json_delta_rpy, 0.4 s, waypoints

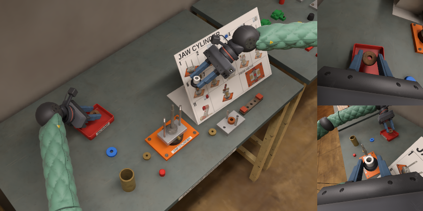R 688 -233 1102, 36 76 -54, 90 -44 0, 37. L 989 -2 919, -13 -75 -65, -99 17 0, 39. Base. Camera 257 503 2060, 39 -47 -79, -79 -61 -2

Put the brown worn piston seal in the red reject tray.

{"right": {"position": {"x": 0.3, "y": 0.3, "z": -0.1}, "grip": 0.25}, "left": {"position": {"x": 0.7, "y": 0.6, "z": -33.0}, "rotation": {"roll": 0.0, "pitch": 0.1, "yaw": 0.0}, "grip": 0.26}}
